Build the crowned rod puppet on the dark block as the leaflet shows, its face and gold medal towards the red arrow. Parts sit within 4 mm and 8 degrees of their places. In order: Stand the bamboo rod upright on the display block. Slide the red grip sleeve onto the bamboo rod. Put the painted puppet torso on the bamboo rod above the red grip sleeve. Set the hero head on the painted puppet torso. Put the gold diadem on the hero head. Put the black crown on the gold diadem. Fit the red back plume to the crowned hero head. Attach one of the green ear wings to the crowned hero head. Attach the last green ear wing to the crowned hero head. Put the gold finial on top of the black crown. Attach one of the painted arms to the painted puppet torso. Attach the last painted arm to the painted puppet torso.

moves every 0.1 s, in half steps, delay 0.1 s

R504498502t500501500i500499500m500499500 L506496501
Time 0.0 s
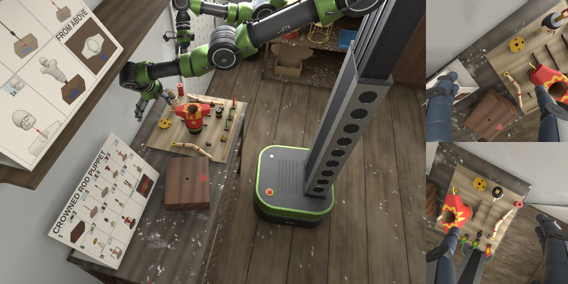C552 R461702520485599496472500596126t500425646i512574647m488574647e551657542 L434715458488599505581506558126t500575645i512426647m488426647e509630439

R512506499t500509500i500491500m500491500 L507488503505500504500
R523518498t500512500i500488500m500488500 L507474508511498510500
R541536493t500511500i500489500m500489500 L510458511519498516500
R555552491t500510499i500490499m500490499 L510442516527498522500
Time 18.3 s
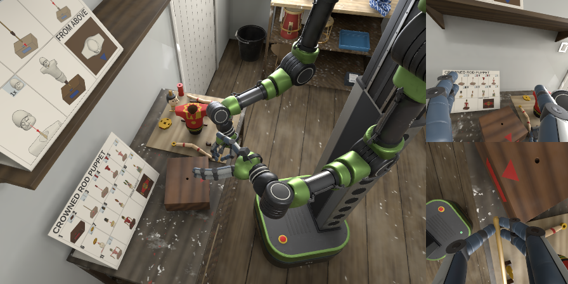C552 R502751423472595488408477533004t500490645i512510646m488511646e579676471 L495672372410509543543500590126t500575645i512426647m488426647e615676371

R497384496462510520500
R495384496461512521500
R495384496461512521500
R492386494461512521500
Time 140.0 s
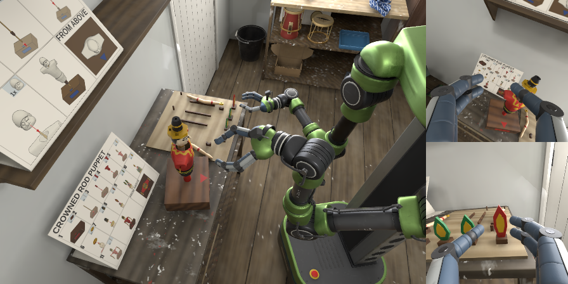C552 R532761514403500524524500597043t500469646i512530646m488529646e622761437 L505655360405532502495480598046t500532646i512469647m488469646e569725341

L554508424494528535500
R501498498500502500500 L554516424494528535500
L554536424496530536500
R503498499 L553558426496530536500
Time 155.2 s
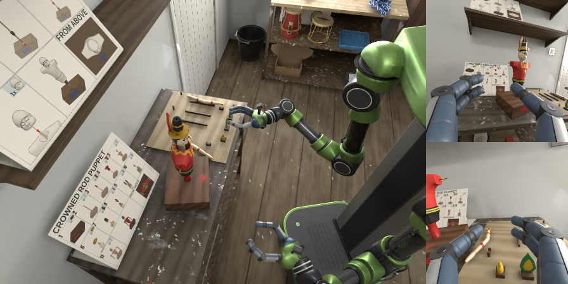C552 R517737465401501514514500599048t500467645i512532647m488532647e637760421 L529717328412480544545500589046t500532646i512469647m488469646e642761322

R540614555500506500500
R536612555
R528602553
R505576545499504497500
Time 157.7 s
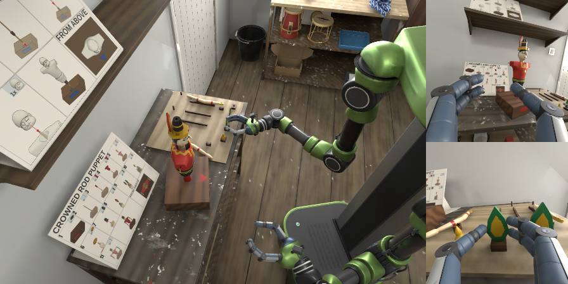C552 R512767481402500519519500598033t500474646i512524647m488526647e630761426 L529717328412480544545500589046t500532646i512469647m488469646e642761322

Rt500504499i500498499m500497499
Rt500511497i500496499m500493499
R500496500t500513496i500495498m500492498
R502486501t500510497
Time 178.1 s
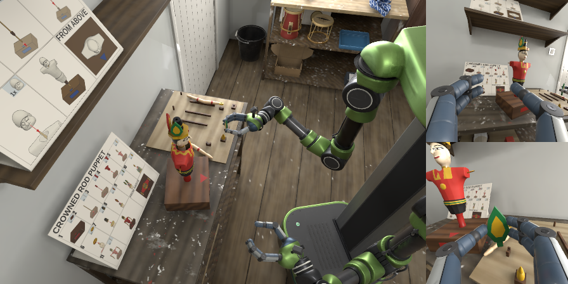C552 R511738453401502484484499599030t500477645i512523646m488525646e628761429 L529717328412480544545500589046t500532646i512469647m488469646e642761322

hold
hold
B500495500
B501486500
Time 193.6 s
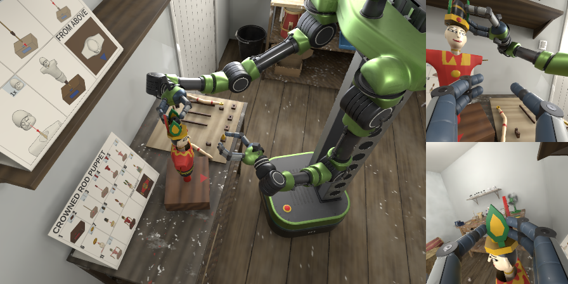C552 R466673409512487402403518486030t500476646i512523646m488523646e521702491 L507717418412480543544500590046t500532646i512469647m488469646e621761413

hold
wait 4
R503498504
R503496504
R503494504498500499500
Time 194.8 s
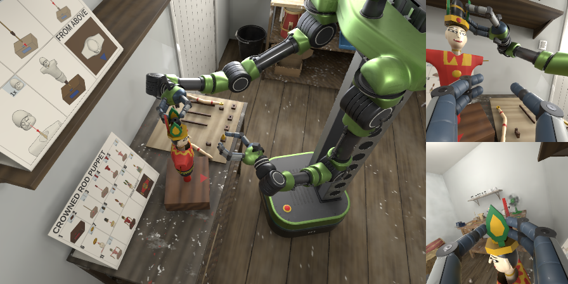C552 R466672410513485402403518484030t500476646i512522646m488523646e521702491 L507717418412480543544499590046t500532646i512469647m488469646e621761413

R504504502
R504506502
R502508501
R502510501
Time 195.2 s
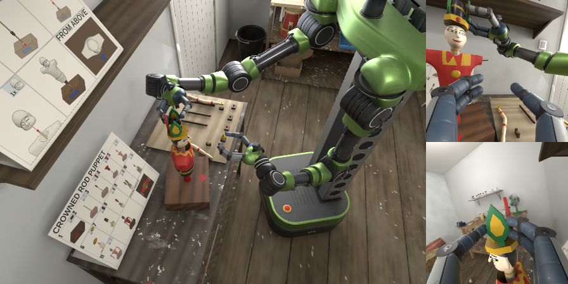C552 R466673410514485402403517484030t500476646i512522646m488523646e521701491 L507717418412480543544500590046t500532646i512469647m488469646e621761413

R503510499
R502498501
hold
hold
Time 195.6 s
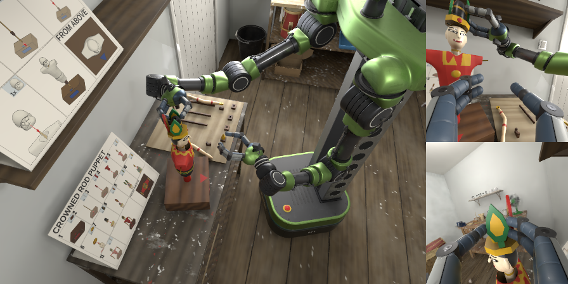C552 R466673409514484402403517484030t500476646i512523646m488523646e521701491 L508717418412480543544500590046t500532646i512469647m488469646e621761413

hold
hold
hold
hold
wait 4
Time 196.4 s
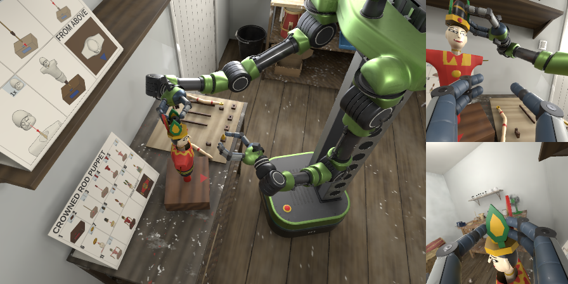C552 R466673409514485402403518484030t500476646i512522646m488523646e521701491 L507717418412480543544500590046t500532646i512469647m488469646e621761413

R504496502
R502494501498498499500
R502494501494496499500
R502496501489494499500
R504498502489496499500
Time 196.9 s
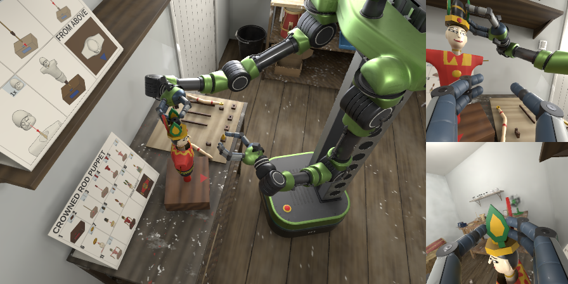C552 R466673409515483403403518482030t500476646i512522646m488523646e520700491 L507717418412480543544499590046t500532646i512469647m488469646e621761413

hold
R504502502
R504504502
R504508502
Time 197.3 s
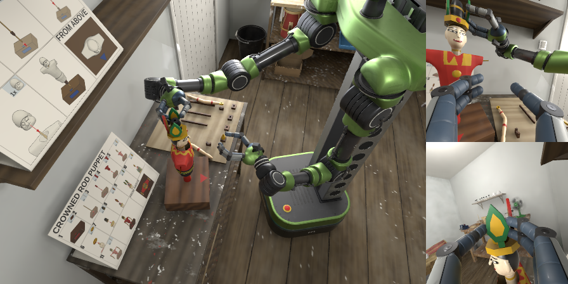C552 R466673409516479404404517480030t500476646i512522646m488523646e520699490 L507717418412480543544499590046t500532646i512469647m488469646e621761413

R504508502
R504510502
R502498501
R502498501
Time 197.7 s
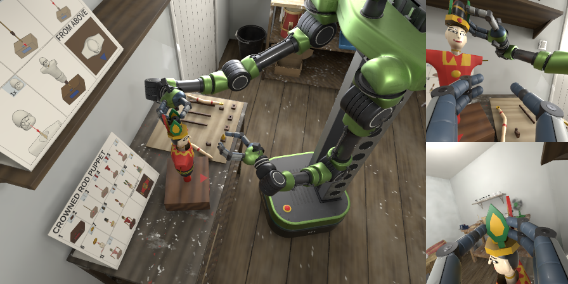C552 R466673410516479404403517480030t500476646i512523646m488523646e520699490 L508717418412480543544500590046t500532646i512469647m488469646e621761413

hold
hold
Rt500514496i500490498
hold
hold
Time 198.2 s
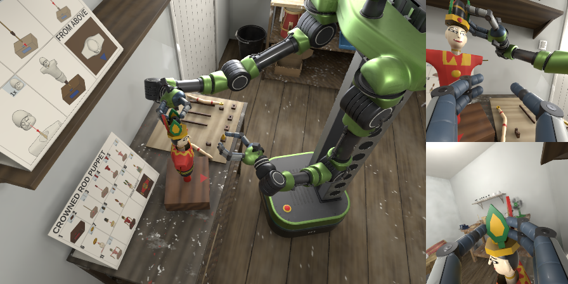C552 R466673409516479404404517480030t500476646i512523646m488523646e520699490 L507717418412480543544500590046t500532646i512469647m488469646e621761413

hold
hold
hold
hold
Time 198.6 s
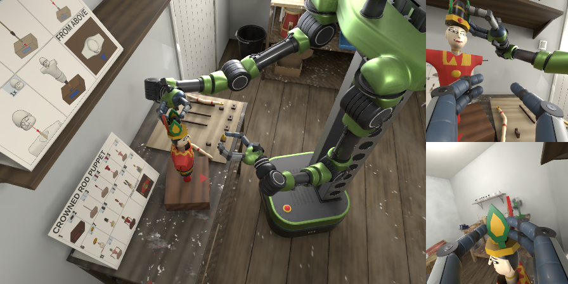C552 R466673409516479404404517480030t500476646i512523647m488523646e520699490 L507717418412480543544500590046t500532646i512469647m488469646e621761413

hold
hold
hold
hold
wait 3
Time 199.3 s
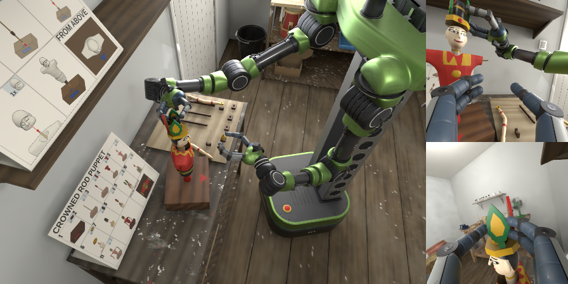C552 R466673409516479404404517480029t500477646i512523647m488523646e520699490 L507717418412480543544499590046t500532646i512469647m488469646e621761413

hold
hold
hold
hold
Rt500513496i500488497
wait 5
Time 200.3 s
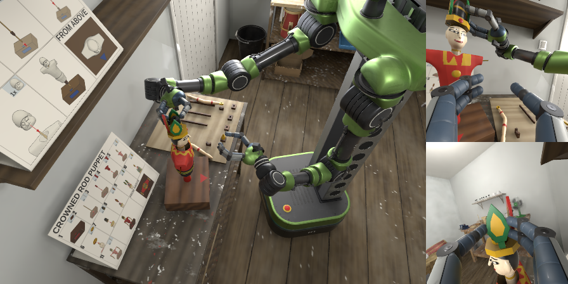C552 R466673409516479404404517480029t500476646i512523647m488523646e520699490 L507717418412480543544500590046t500532646i512469647m488469646e621761413

hold
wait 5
R502496505
R503492508498502499500
R502492510494502499500
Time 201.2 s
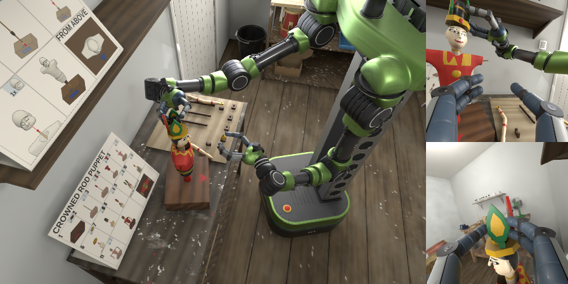C552 R466673409516479404404517480029t500476646i512523647m488523646e520699490 L507717418412480543544499590046t500532646i512469647m488469646e621761413

R503494508492504498500
R503496508489504499500
R503496508490504498500
R503496508490504498500
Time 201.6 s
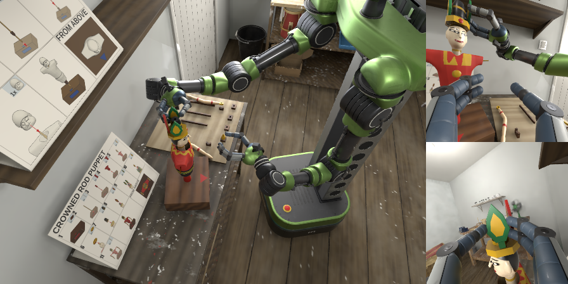C552 R466672411514475404403517481029t500476646i512523647m488523646e521702491 L507717418412480543544499590046t500532646i512469647m488469646e621761413

R503496508490504498500
R503498508491504500500
R503496508491502500500
R502496505494502499500
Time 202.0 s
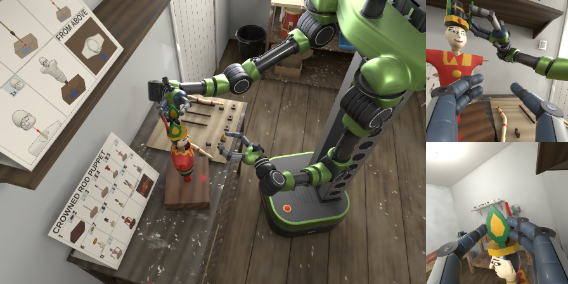C552 R466672412512469405403517483029t500476646i512523647m488523646e522705491 L507717418412480543544499590046t500532646i512469647m488469646e621761413

hold
hold
hold
hold
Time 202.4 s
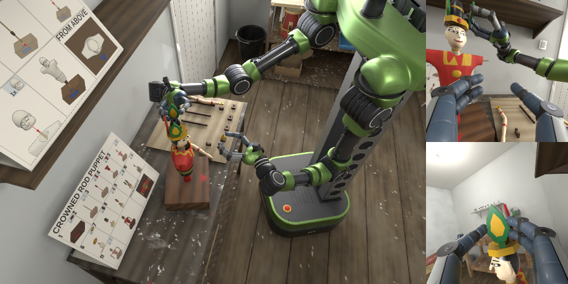C552 R465672412511467406403517483029t500476646i512523647m488523646e523706492 L507717418412480543544499590046t500532646i512469647m488469646e621761413

hold
hold
R501500516t500511496i500490496m500493498
R501504531t500510497i500491497m500494499
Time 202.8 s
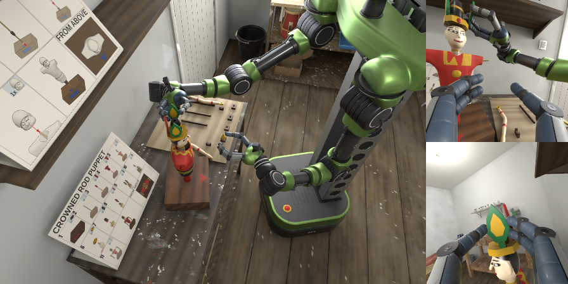C552 R466672412511467406403517483029t500476646i512523647m488523646e523706492 L507717418412480543544499590046t500532646i512469647m488469646e621761413

R499506539t500509497m500495499
R499504535
R500500522t500508498i500492498
R503500512
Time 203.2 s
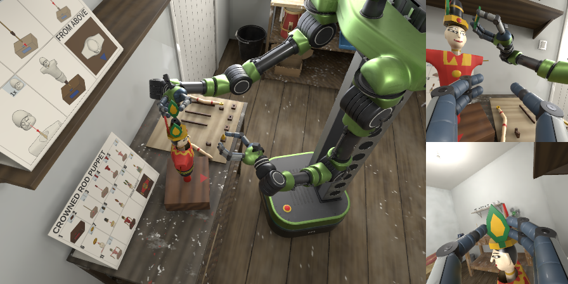C552 R465673418510467406403517483030t500476645i512523646m488524646e523708494 L507717418412480543544500590046t500532646i512469647m488469646e621761413

hold
Rt500508498m500495499
hold
R503502504t500507498
R507518517500510500500
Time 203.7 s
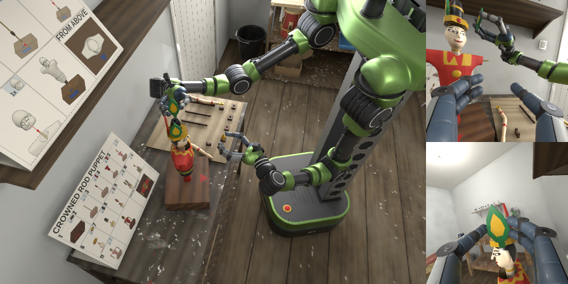C552 R465673419511467406403517483030t500476645i512523646m488524647e523709495 L507717418412480543544499590046t500532646i512469647m488469646e621761413

R514540536503522499500
R523566559504538497500
R530582576504548497500
R535594585504552497500
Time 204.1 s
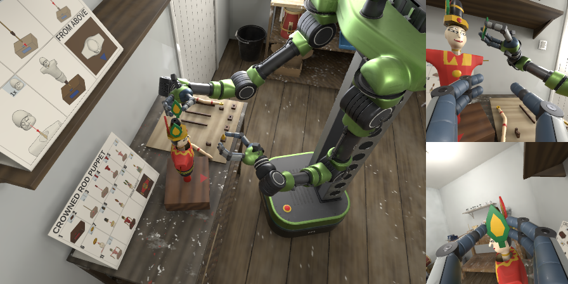C552 R467681426495469405402519499030t500476645i512523646m488524647e530722500 L507717418412480543544499590046t500532646i512469647m488469646e621761413

R538596587504554497500
R537596586502554496500
R535596585502554496500
R532596582504554497500
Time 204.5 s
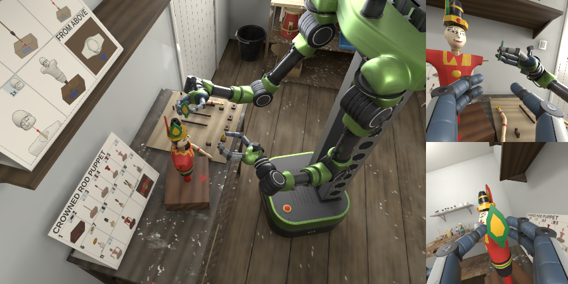C552 R472699441463472411407520532030t500476645i512523646m488524647e553746511 L507717418412480543544500590046t500532646i512469647m488469646e621761413

R532592577504552497500
R527576564503542499500
R522556548503532499500
R511530528
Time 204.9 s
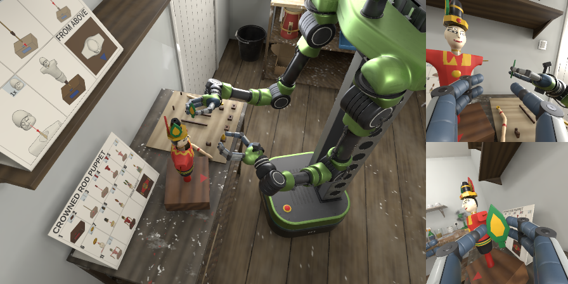C552 R476713453440474424420521556030t500476645i512523646m488524647e577757518 L507717418412480543544500590046t500532646i512469647m488469646e621761413

R506514512500508500500
R501502503500502500500
hold
hold
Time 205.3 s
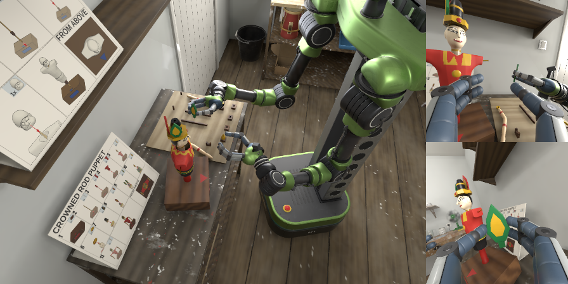C552 R477717457434475429425521563030t500476645i512523646m488524647e583759519 L507717418412480543544499590046t500532646i512469647m488469646e621761413

hold
hold
B496501495
B486505481
B472511463
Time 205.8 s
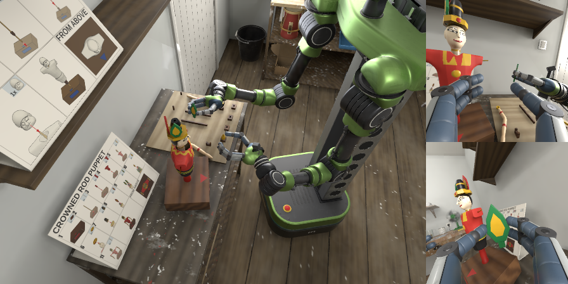C552 R477717458434475430425521563030t500476645i512523646m488524647e583759519 L507717418412480544545499589046t500532646i512469647m488469646e621761413

B461516450
B457517445
B461516449
B471512461
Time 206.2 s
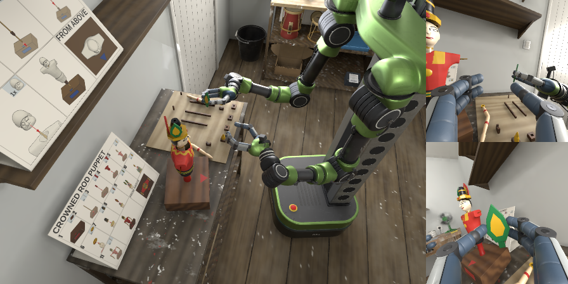C552 R493717475425474439434520572030t500476645i512523646m488524647e606759521 L518717432419480555556500583046t500532646i512469647m488469646e629761411

R491506500 B485506480
hold
hold
hold
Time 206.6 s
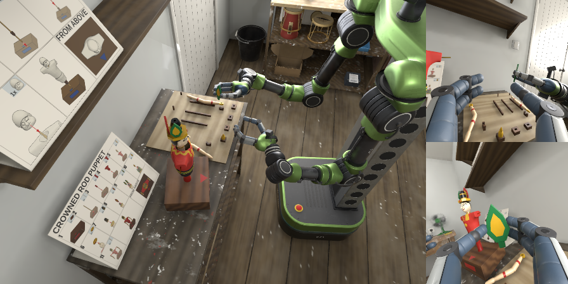C552 R503717482421475445440520577030t500476645i512523646m488524647e618759521 L524717438423480561562500578046t500532646i512469647m488469646e633761409

hold
hold
hold
hold
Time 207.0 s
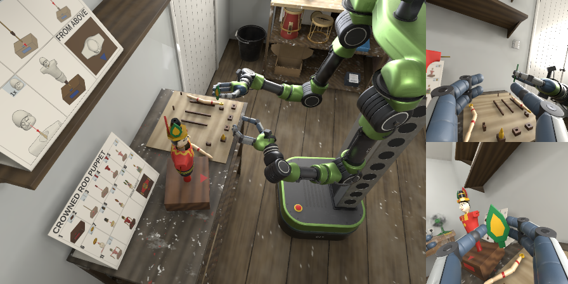C552 R502717483421475445440521577030t500476645i512523646m488524647e618759521 L523717438423480561562500578046t500532646i512469647m488469646e633761409

hold
hold
hold
R510512511500508500500
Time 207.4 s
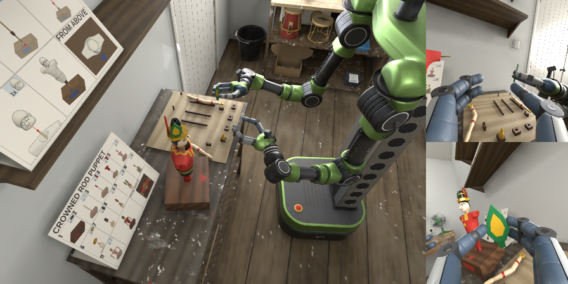C552 R501717483421475445440521577030t500476645i512523646m488524647e618759521 L523717438423480561562499578046t500532646i512469647m488469646e633761409

R519528525501518498500
R529546541502530496500
R536556550504538497500
R540564556504544497500
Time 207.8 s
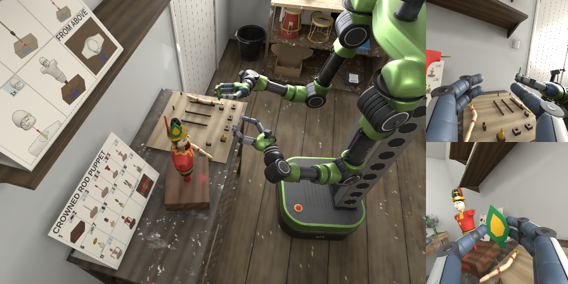C552 R504722487416476452447521582030t500476645i512523646m488524647e625760520 L523717438423480561562500578046t500532646i512469647m488469646e633761409

R539566558504546497500
R539568558504546497500
R539568558504546497500
R541568559503546495500
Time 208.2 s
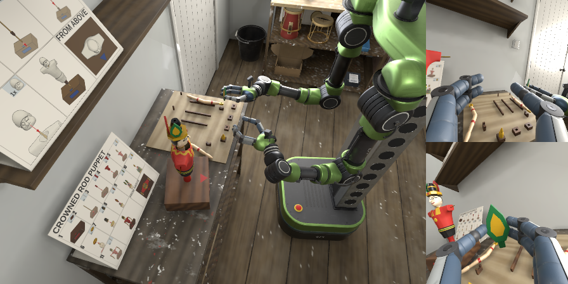C552 R509732496406478473469520593030t500476645i512523646m488524647e643761519 L523717438423480561562500578046t500532646i512469647m488469646e633761409

R541568559503546495500
R539566558502546496500
R535566557504544497500
R530564548504538497500
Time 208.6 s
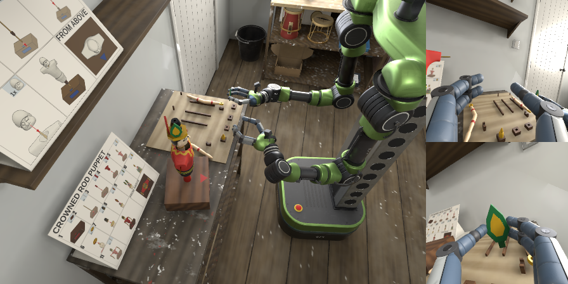C552 R517746509402481503500518598030t500476645i512523646m488524647e658759518 L523717438423480561562500578046t500532646i512469647m488469646e633761409

R524564538502530496500
R516558523501518498500
R509550513
R505532504500504500500
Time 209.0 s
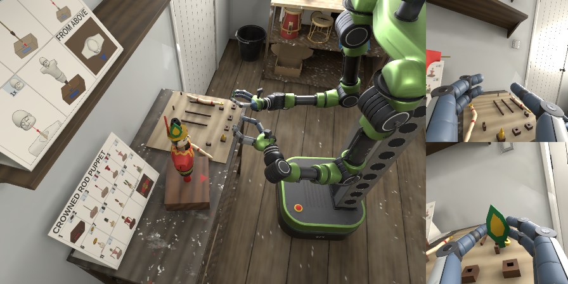C552 R521758517404483522519517597030t500476645i512523646m488524647e663758518 L523717438423480561562500578046t500532646i512469647m488469646e632761409

hold
hold
hold
hold
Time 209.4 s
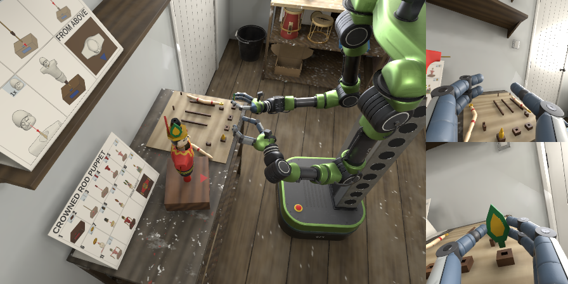C552 R521762517404483524521516596030t500476645i512523646m488524647e663758518 L523717438423480561562500578046t500532646i512469647m488469646e632761409

hold
R501498498
hold
R501498498
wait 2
R502502501499500497500
R502506501499502493500
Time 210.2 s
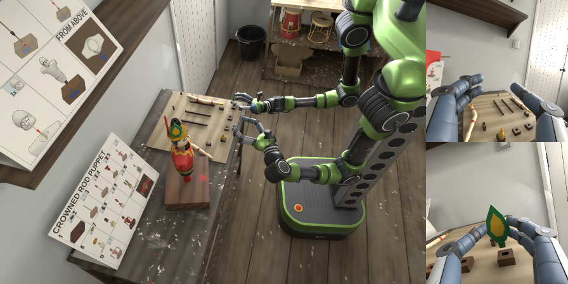C552 R521762517404483524521517596030t500476645i512523646m488524647e663758519 L523717438423480561562500578046t500532646i512469647m488469646e632761409

R502510501498504490500
R502510501498504490500
hold
hold
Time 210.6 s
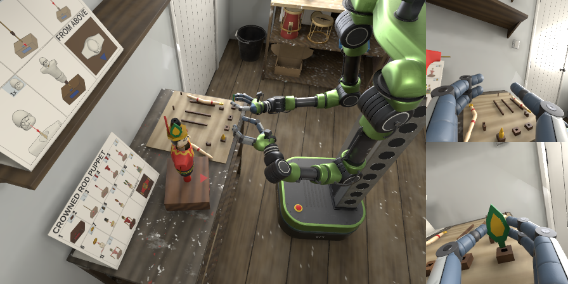C552 R521763517404488526524516596030t500476645i512523646m488524647e664757519 L523717438423480561562500578046t500532646i512469647m488469646e632761409

R503500499
hold
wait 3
R502500501500502500500
R502502501500504500500
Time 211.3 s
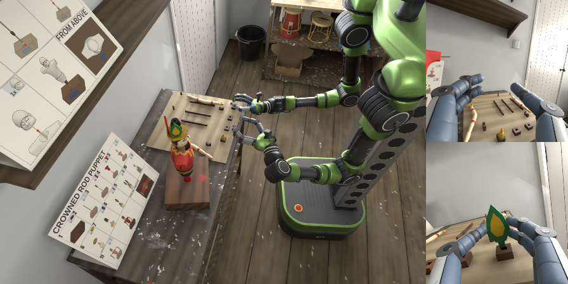C552 R521764517404489526524516596030t500476645i512523646m488524647e664757519 L523717438423480561562500578046t500532646i512469647m488469646e632761409

R502506501
R503506499
R503508499
R503508499
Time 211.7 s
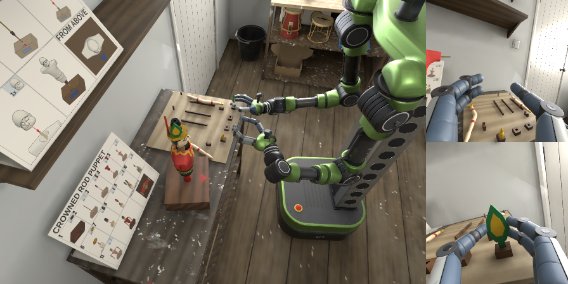C552 R521765517405489528526516595030t500476645i512523646m488524647e664757519 L523717438423480561562500578046t500532646i512469647m488469646e632761409

R502508501
R502508501
R502508501501500503500
R502508501
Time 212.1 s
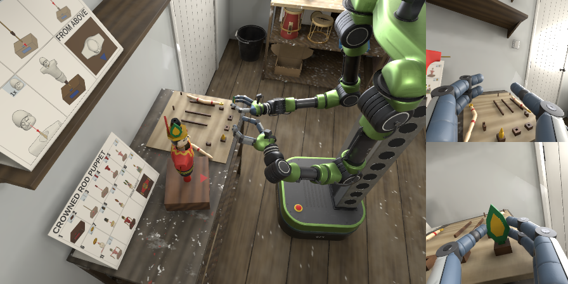C552 R521767517405489528526516595030t500476645i512523646m488524647e664757519 L523717438423480561562500578046t500532646i512469647m488469646e632761409

hold
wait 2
Rt500503499i500497499m500497499
Rt500501500i500499500m500500501
Rt500499500i500502500m500502500
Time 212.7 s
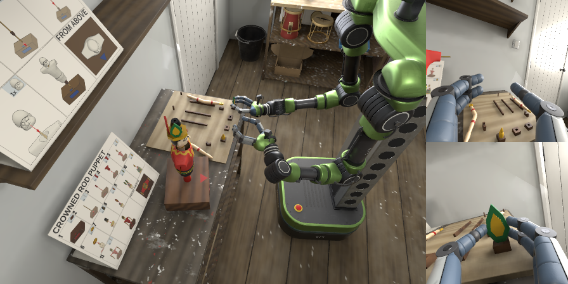C552 R521768517405488528526516595031t500476646i512523646m488524647e663758519 L523717438423480561562500578046t500532646i512469647m488469646e632761409

Rt500497500i500503500m500503500
Rt500496500i500504500m500504500
Rt500494500i500505500m500505500
Rt500496500m500503500
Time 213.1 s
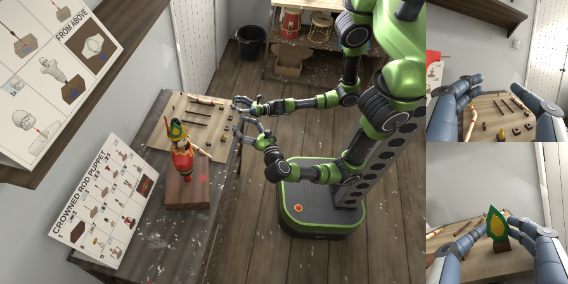C552 R521768517405488528526516595036t500473646i512526647m488527647e663758519 L523717438423480561562500578046t500532646i512469647m488469646e632761409

hold
hold
hold
hold
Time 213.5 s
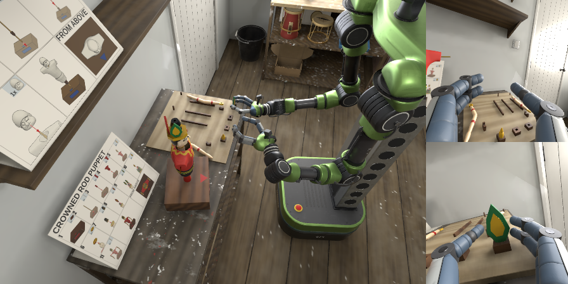C552 R521768517405488528526516595043t500469646i512530647m488529647e663758519 L523717438423480561562500578046t500532646i512469647m488469646e632761409

hold
R503498499501500498500
R503496499503502495500
R503496499504502491500
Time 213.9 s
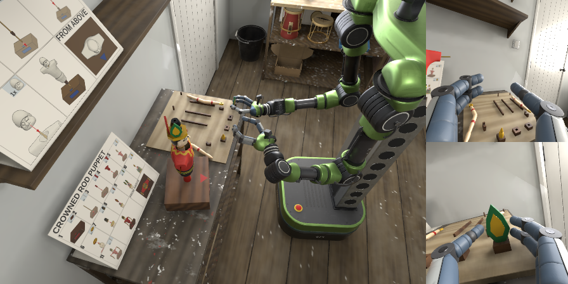C552 R521768517405488528526516595044t500469646i512530647m488529647e663758519 L523717438423480561562500578046t500532646i512469647m488469646e632761409

R503496499507502490500
R504498500507502490500
R504496500507502490500
R504496502505502489500
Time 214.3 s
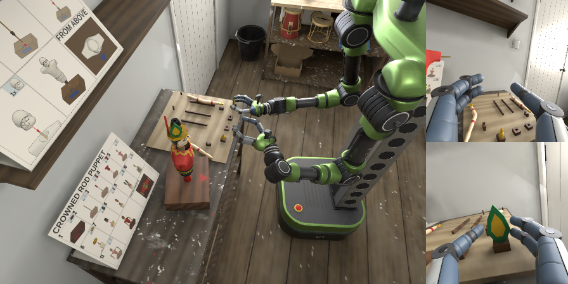C552 R522767517404492528528511596044t500469646i512530647m488529647e664757520 L523717438423480561562500578046t500532646i512469647m488469646e632761409

R502496501507502490500
R502496501507504490500
R503496499507504490500
R504496500505502489500
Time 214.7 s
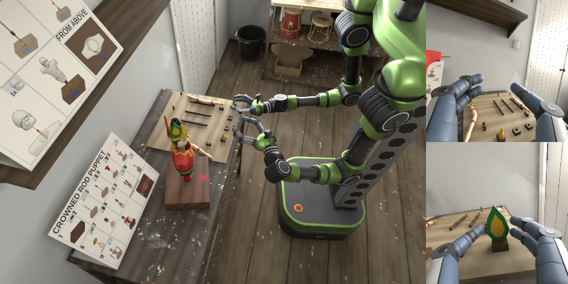C552 R522767517405497530530505595044t500469646i512530647m488529647e666757520 L523717438423480561562500578046t500532646i512469647m488469646e632761409

R504496500505502489500
hold
R502498501504502497500
hold
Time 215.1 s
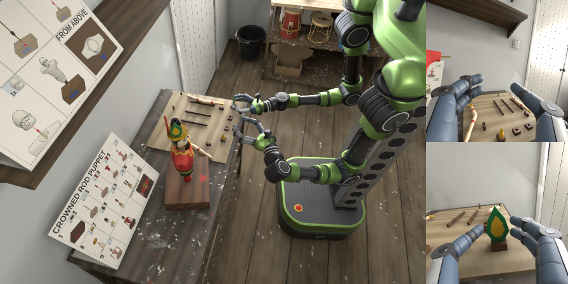C552 R522767517405502531531500595044t500469646i512530647m488529647e666757520 L523717438423480561562500578046t500532646i512469647m488469646e632761409

hold
hold
R503498499501500503500
R503498499502500505500t500505500i500496500m500495500
